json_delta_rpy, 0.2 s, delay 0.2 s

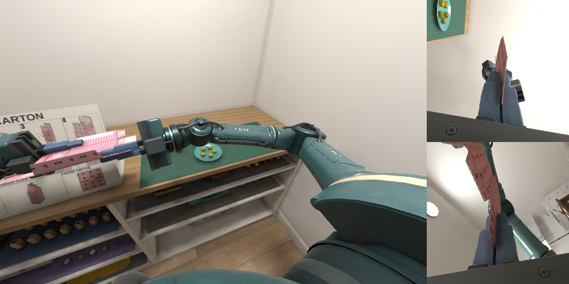R 409 52 1052, 1 100 1, -43 1 -90, 0. L 549 140 1016, 0 -100 0, -8 0 100, 0. Base. Camera 107 -41 1249, 72 -38 -59, -47 -89 0

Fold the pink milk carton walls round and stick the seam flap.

{"right": {"position": {"x": -0.3, "y": 0.3, "z": -0.1}, "rotation": {"roll": 0.1, "pitch": 15.5, "yaw": -0.1}}, "left": {"position": {"x": -9.8, "y": 0.6, "z": -2.1}, "rotation": {"roll": -0.1, "pitch": -10.7, "yaw": 0.1}}}
